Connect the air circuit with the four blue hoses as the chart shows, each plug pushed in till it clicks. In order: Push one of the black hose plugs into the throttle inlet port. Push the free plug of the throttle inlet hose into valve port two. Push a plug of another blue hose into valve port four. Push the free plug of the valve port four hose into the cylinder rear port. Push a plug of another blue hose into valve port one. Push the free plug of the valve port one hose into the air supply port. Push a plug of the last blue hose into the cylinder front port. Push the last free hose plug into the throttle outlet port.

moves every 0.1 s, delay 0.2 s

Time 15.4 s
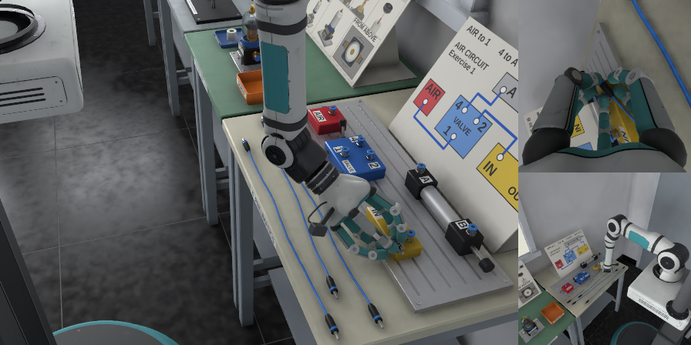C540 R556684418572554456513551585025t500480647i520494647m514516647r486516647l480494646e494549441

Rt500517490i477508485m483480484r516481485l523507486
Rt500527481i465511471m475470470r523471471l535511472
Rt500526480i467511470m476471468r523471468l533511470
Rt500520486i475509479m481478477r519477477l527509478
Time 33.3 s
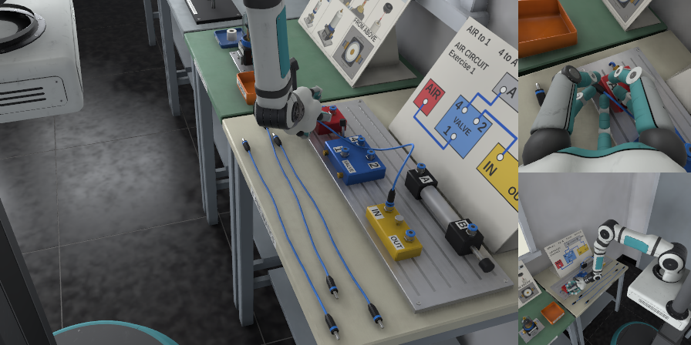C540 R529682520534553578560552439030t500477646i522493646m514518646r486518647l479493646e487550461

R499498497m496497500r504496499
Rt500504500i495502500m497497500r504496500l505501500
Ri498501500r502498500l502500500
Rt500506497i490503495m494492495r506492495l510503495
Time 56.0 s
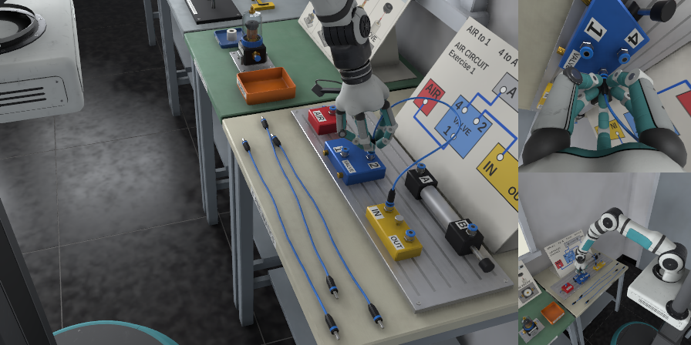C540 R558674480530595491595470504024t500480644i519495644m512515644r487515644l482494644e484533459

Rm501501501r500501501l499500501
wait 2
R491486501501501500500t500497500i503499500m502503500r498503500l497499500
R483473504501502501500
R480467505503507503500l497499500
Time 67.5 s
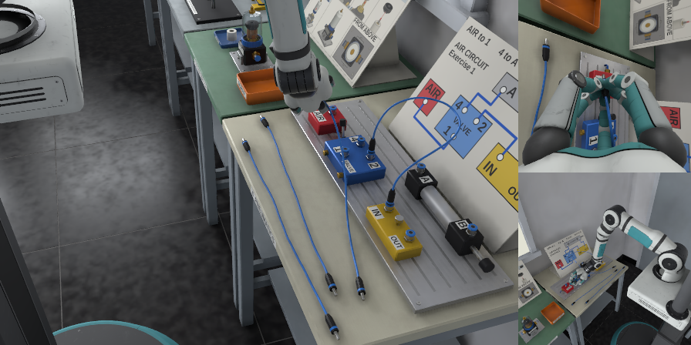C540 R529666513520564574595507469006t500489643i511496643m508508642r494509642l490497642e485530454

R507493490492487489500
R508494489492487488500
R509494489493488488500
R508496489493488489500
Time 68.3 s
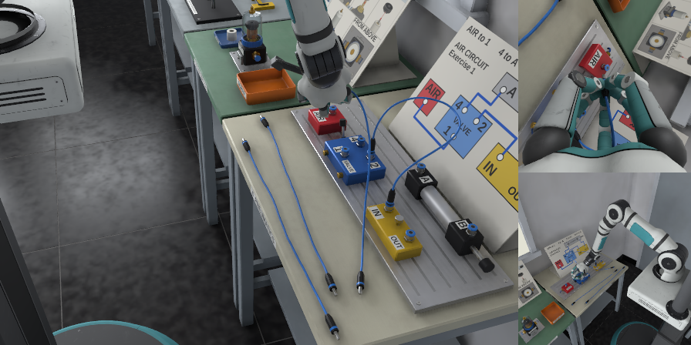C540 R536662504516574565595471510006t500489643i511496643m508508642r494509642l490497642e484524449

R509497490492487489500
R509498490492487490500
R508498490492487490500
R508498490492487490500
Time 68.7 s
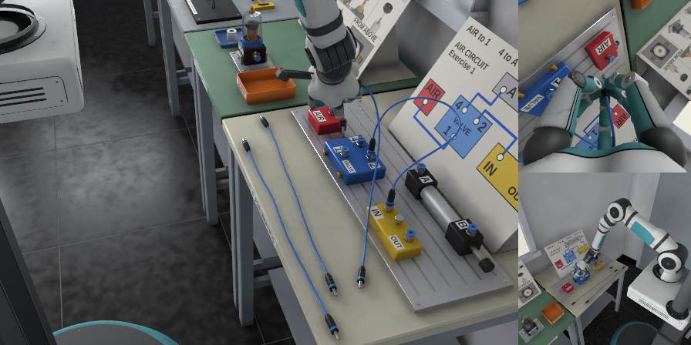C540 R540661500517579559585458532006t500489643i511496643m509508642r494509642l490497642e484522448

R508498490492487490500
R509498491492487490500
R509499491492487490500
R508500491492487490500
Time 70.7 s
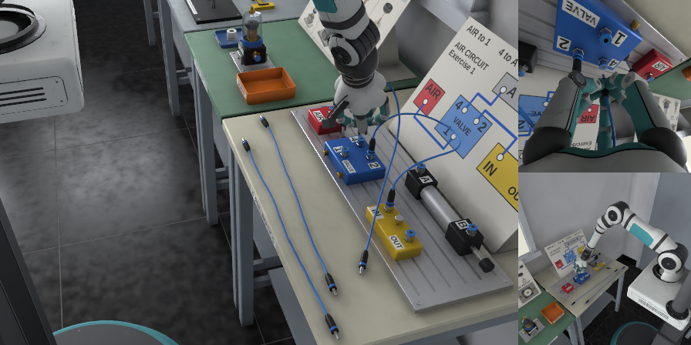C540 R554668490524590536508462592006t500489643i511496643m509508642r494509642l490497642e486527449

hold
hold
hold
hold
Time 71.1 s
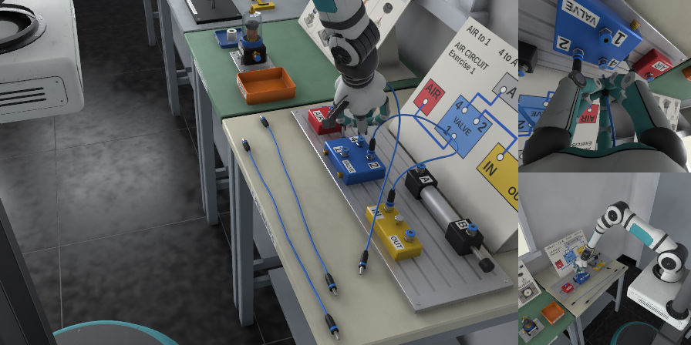C540 R554668490524590536508462592006t500489643i511496643m509508642r494509642l490497642e486527449

hold
hold
hold
hold
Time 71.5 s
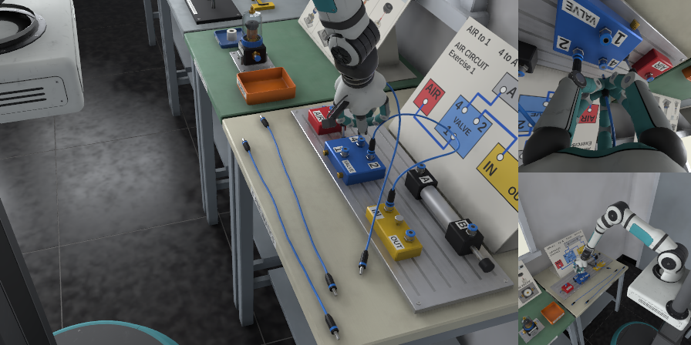C540 R554668490524590536508462592006t500489643i511496643m509508642r494509642l490497642e486527449

hold
hold
hold
hold
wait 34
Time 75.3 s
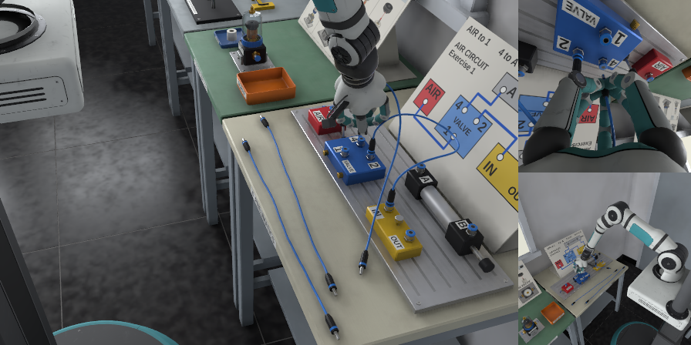C540 R554668490524590536508462592006t500489643i511495643m509508642r494509642l490497642e486527449

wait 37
R499500499498501503500
R499501500495501507500
R500502500494501508500
R500503499494502508500
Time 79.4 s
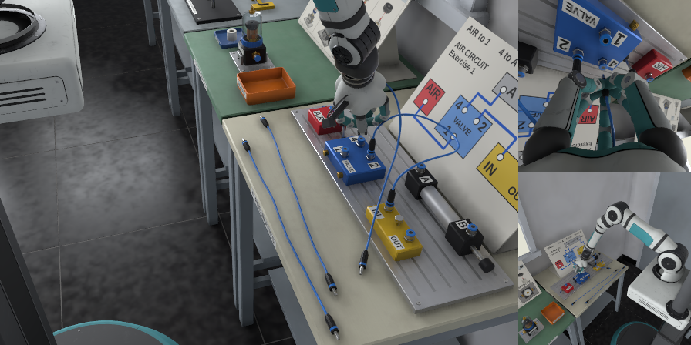C540 R554668490522591534509463592006t500489643i511495643m509508642r494509642l490497642e486527449

R500502499495502507500
R500501499496501506500
R500502499497501504500
R500503499
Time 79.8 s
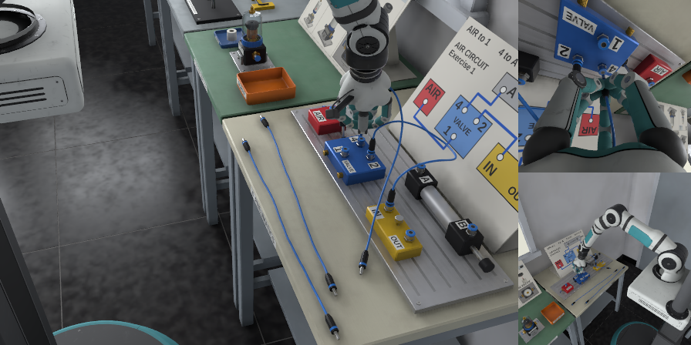C540 R554670490512596526515472595006t500489642i511495643m509507642r494509642l490497642e486530451

R500503499
R500502499
R500501500
R500501501
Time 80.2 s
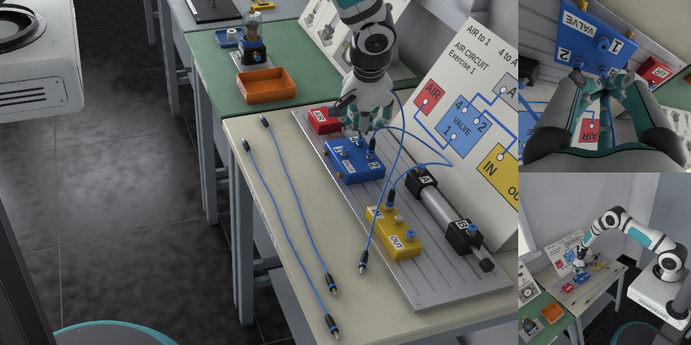C540 R554671490508597523517475595006t500489642i511495643m509507642r494509642l490497642e487533452

R500501500
R500501499
R499501498
hold
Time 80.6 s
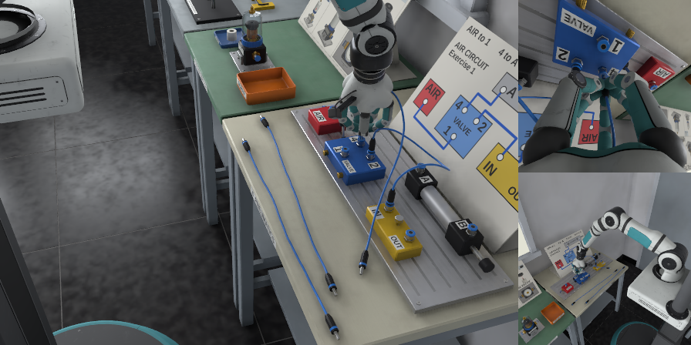C540 R555672491508597523517475595006t500489642i511495643m509507642r494509642l490497642e487534452

hold
hold
R499502498
R499505499
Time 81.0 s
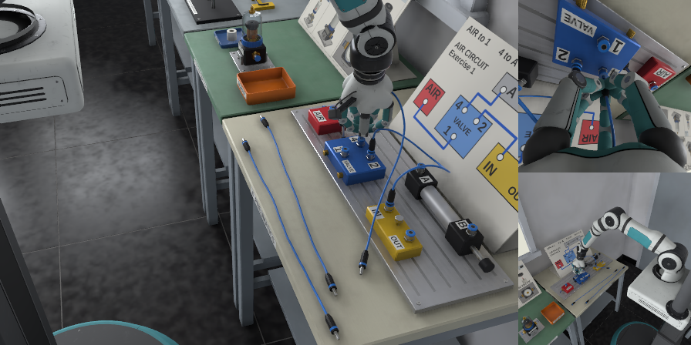C540 R555673491509597524517475595006t500489642i511495643m509507642r494510642l490498642e487534452

R499508499
R499509499499500500500
R499509499
R498510499499500501500
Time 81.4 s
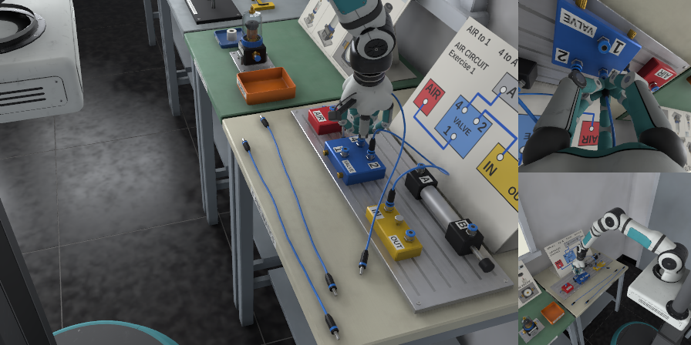C540 R555674491509597524517475595006t500489642i511495643m509507642r494510642l490498642e488535452

R498510499
hold
hold
hold
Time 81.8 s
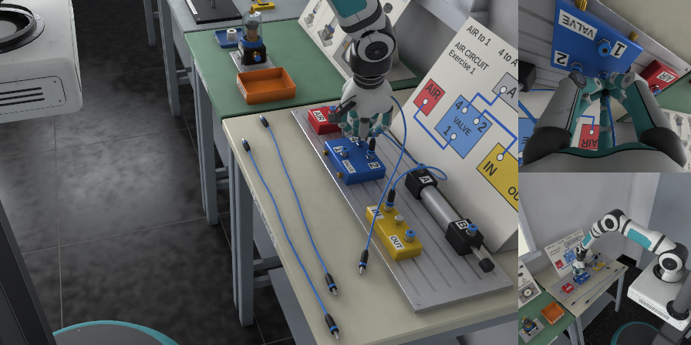C540 R555676491508597523517476596006t500489642i511496643m509508642r495510642l490498642e488537453

R498505498
R498500498
R499496499
R499495499
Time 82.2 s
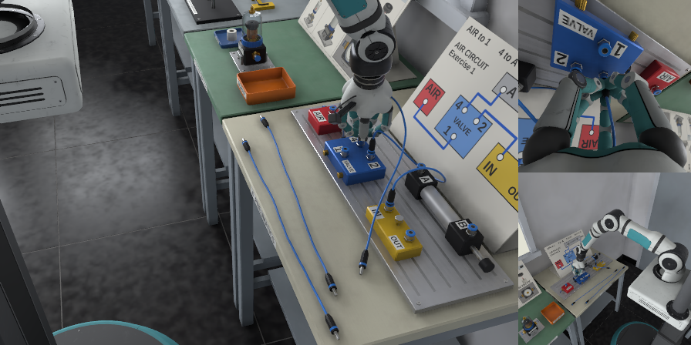C540 R555676491508597523517476596006t500489642i511496643m509508642r495510642l490498642e488537453

hold
hold
Rt500521484i469511472m478476472r518474473l530509472
Rt500508494i484506488m488488488r508486489l515504488
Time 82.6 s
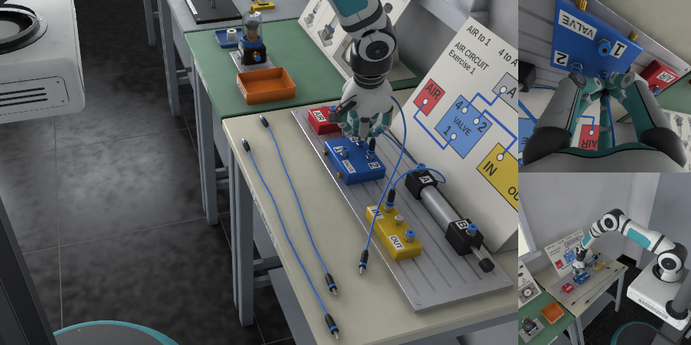C540 R555675491508597522517477596006t500489642i511495643m509507642r495510642l490498642e488536453

Rt500492502i505500500m500506501r496504501l494497501
Rt500487504i513497503m505513504r491511504l486495504
Rt500486504i514497504m506514504r490512505l485495504
Rt500492502r491511504
Ri504499501m502503501r494508502l496499501
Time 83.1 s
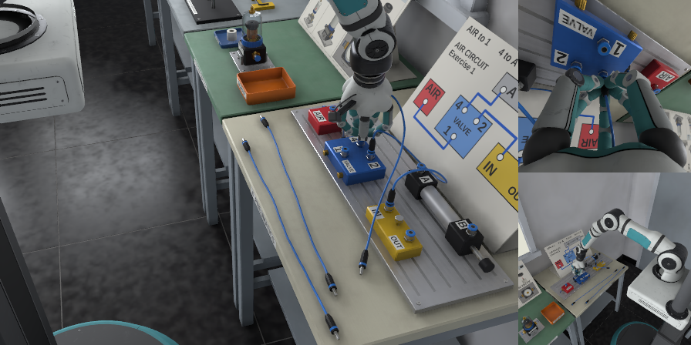C540 R555675491508597522517476596017t500482644i515494643m510512644r491513643l485495643e488536453

Rt500501500i500501500r497505501l499500501
Ri499501500l501500500
Rr500501501
Rr501500500
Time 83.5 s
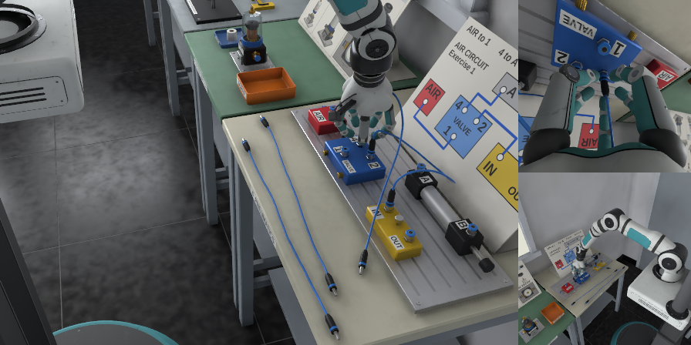C540 R555675491508597522517477596038t500474646i525492647m515521647r482524647l475492646e488536453

Rr502499500
Rr502498500
Rt500499500m501500500r502498500
R497490493t500497500i503499500m502502500r500500499l497499500
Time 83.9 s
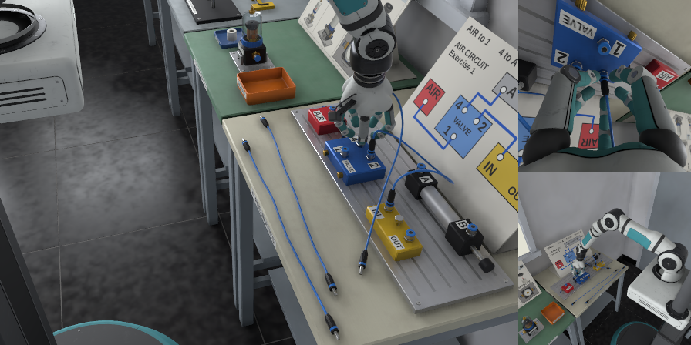C540 R555675491508597522517477596036t500475647i524493647m515521646r483523648l476492646e488536453

R494477485499499500500
R492465478497498500500r499502499
R490458474493497500500
R489459469491497500500r499502500
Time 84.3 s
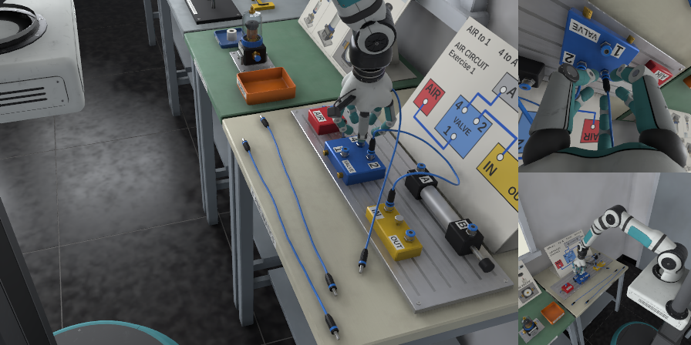C540 R553669487508597521516478596038t500472647i526492647m516522646r484522647l474492646e487531451

R489466463490498501500
R491476456489499502500r500499500
R493485451488500503500
R493491448487500503500
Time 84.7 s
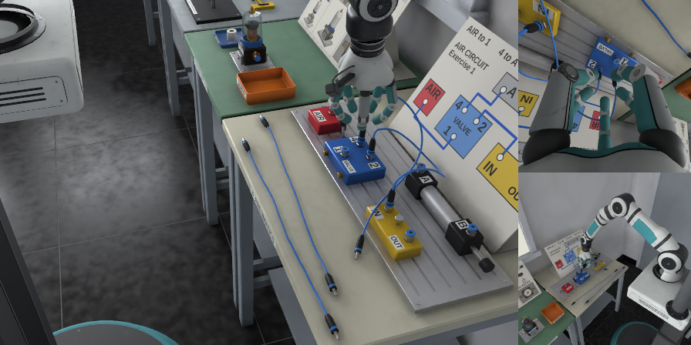C540 R549653473507599509513490599040t500472647i527492647m516523647r483524646l473491646e481515447

R493494447487501502500
R494496448487501502500
R494499448486501502500
R495503448486501502500
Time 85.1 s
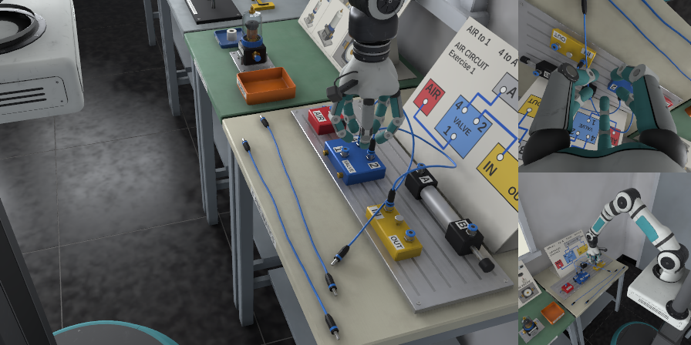C540 R546649450504600491514508599040t500472647i527492647m516523647r483523646l473491646e479510440

R495507448486501503500
R495515451485500503500
R496525457485499503500
R497536468486497503500
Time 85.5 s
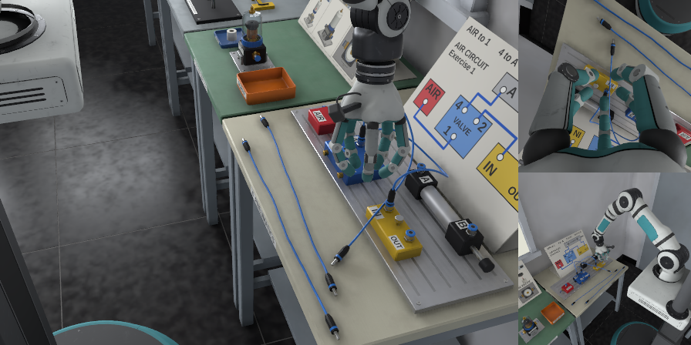C540 R544651428500596472514528595040t500472647i527492647m516523647r483523646l473491646e481511435

R498544481486494503500
R498542492487492503500
R499535499490492502500
R499522501494494500500
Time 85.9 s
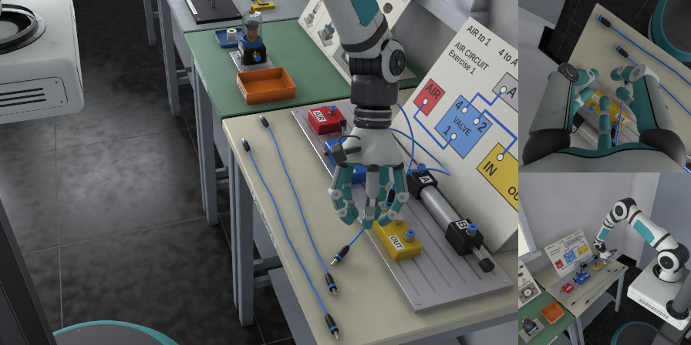C540 R543668415497588453506547588040t500472647i527492647m516523647r483523646l473491646e488525435

R498509500
hold
R499500499
hold
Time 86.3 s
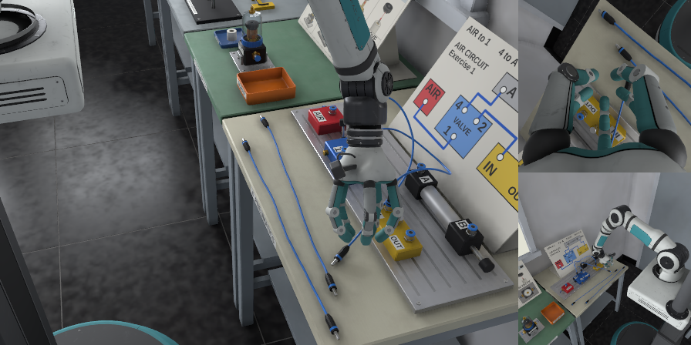C540 R543675416500584446500554584040t500472647i527492647m516523647r483523646l473491646e492535439

hold
hold
R496500501499508501500
R492500504498515501500
R491502505498517501500
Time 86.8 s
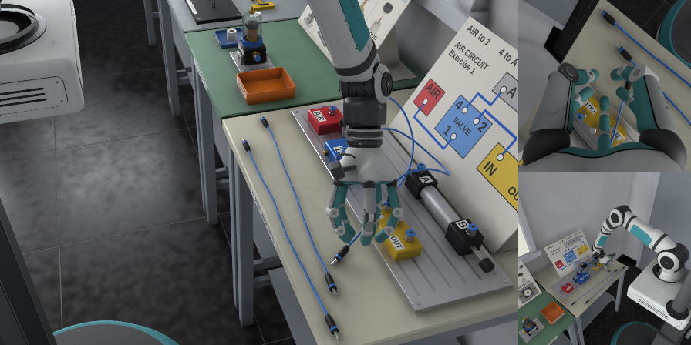C540 R543676416500584446500554584040t500472647i527492647m516523647r483523646l473491646e492535439

R491502504498517501500
R491503504498517501500
R492504503498517501500
R494507502498517501500
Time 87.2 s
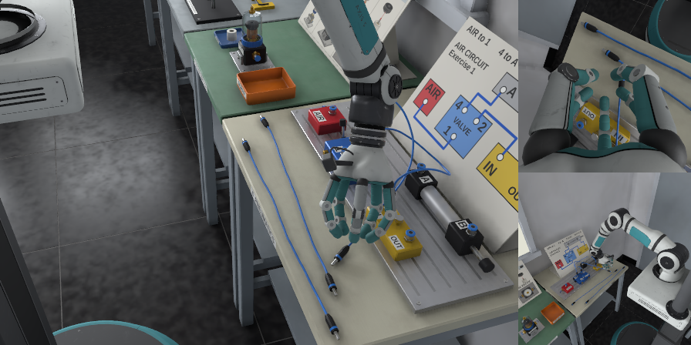C540 R540676418486583445519556580040t500472647i527492647m516523647r483523646l473491646e493540440

R496509501498517500500
R498510500498517501500
R499510499498517501500
R500510499498517501500
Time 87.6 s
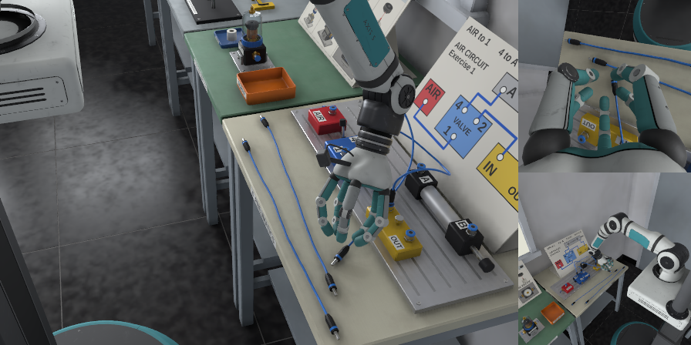C540 R537679419471581448538559571040t500472647i527492647m516523647r483523646l473491646e494548440

R500511499498515500500
R499515498499509500500
R499516498
R499510499
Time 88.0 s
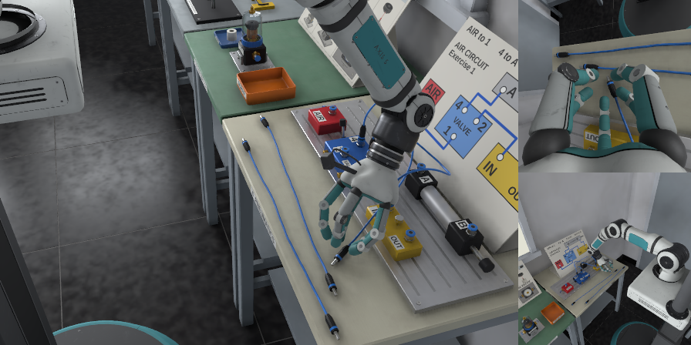C540 R537684420458578455554562557040t500472647i527492647m516523647r483523646l473491646e496559437

R499503500
hold
hold
hold
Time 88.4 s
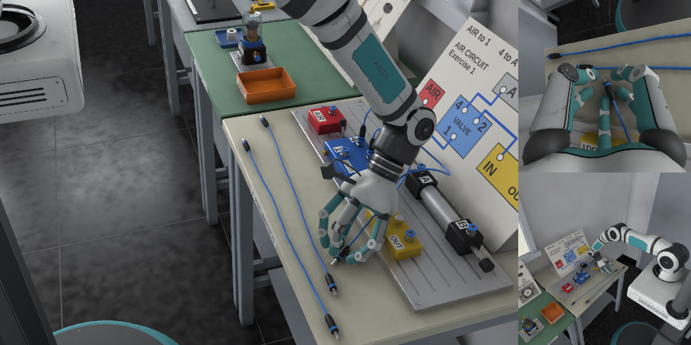C540 R536689419456578456555562556039t500472647i527492647m516522646r484522646l473491646e496565436

Rr500501501
R500500499500502500500t500503500i496501500m498498500r502498500l503501500
R500501499500505500500t500505500i495501500m497497500r503496500l506502500
R500502499500505500500t500505500i495501500m497497500r503496500l505501500
R500503499t500505500i495502500m497497500r503496500l505502500
Rt500505500i495502500m498497501r503496500l505502500
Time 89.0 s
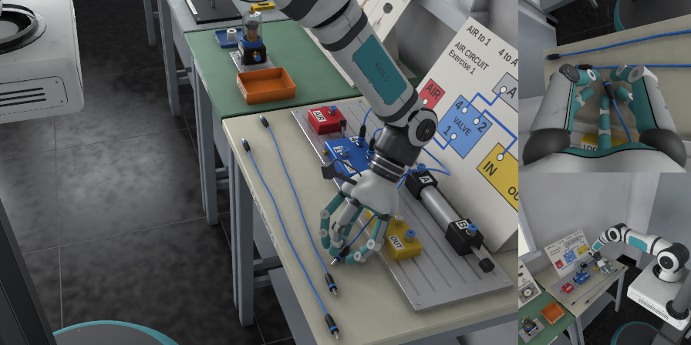C540 R537689419455579457557562554034t500475647i524492647m515520646r485520646l475492647e496566436

R499501498m498498501
Rt500501499i497501498m499499499r502498499l503501498
Rt500501498i497501497m498500498r502498498l503501498
Rt500501500i499500500m498500500r501501500l501500500
